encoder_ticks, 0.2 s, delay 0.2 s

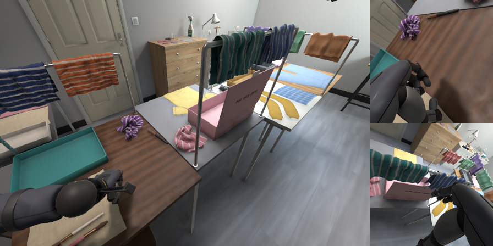R joints 157 55 -103 73 -77 106 -161, 432 -391 1377, 0 0 -100, 100 0 0, 96, tips 15 -12 123, 21 106 124, 4 106 125, -13 107 122, -28 104 102. L joints 73 59 -96 139 31 -80 88, 410 180 839, 0 0 -100, -100 0 0, 13, tips 17 -27 107, 18 -67 107, 7 -43 74, -10 -40 66, -21 -39 59. Torso joints 636. Base. Head -9 40. Camera 134 -14 1358, 76 -12 -64, -16 -99 0
3835,2669,881,2883,1174,3259,215,96,15,-12,123,21,106,124,4,106,125,-13,107,122,-28,104,102,2873,2718,950,3635,2397,1136,3048,13,17,-27,107,18,-67,107,7,-43,74,-10,-40,66,-21,-39,59,636,0,0,2048,1945,2498

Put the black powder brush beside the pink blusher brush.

3834,2668,881,2883,1173,3258,215,96,15,-12,123,21,106,124,4,106,125,-13,107,122,-28,104,102,2872,2719,950,3635,2395,1138,3048,13,17,-27,107,18,-66,108,7,-43,73,-10,-40,66,-21,-39,59,636,0,0,2033,1945,2498
